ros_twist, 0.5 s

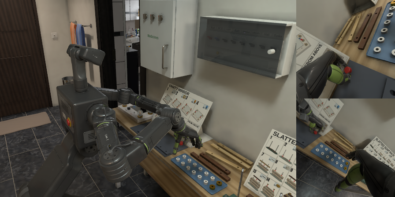R 322 -443 207, -1 0 -100, 100 -1 -1, 96, tips 15 -12 123, 21 106 124, 4 106 125, -13 107 122, -28 104 102. L 533 -187 28, -1 0 -100, -81 59 1, 9, tips 15 -29 124, 15 -63 125, 7 -44 66, -9 -40 58, -21 -40 53. Base. Camera -329 -1118 831, 51 77 -38, 83 -56 0

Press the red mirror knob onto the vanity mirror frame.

right_twist: {linear: {x: 0.000, y: -0.001, z: 0.000}, angular: {x: 0.00, y: 0.00, z: 0.00}}
right_gripper: {position: 0.096}
right_thumb: {thumb_x: 0.000, thumb_y: 0.000, thumb_z: 0.000}
right_index: {index_x: 0.000, index_y: 0.000, index_z: 0.000}
right_middle: {middle_x: 0.000, middle_y: 0.000, middle_z: 0.000}
right_ring: {ring_x: 0.000, ring_y: 0.000, ring_z: 0.000}
right_little: {little_x: 0.000, little_y: 0.000, little_z: 0.000}
left_twist: {linear: {x: -0.004, y: 0.061, z: 0.144}, angular: {x: 0.00, y: 0.00, z: 0.00}}
left_gripper: {position: 0.000}
left_thumb: {thumb_x: 0.000, thumb_y: 0.000, thumb_z: 0.000}
left_index: {index_x: 0.000, index_y: 0.000, index_z: 0.000}
left_middle: {middle_x: 0.000, middle_y: -0.002, middle_z: -0.005}
left_ring: {ring_x: -0.002, ring_y: -0.003, ring_z: -0.004}
left_little: {little_x: -0.001, little_y: -0.002, little_z: -0.002}
cmd_vel: {linear: {x: 0.000, y: 0.000}, angular: {z: 0.000}}
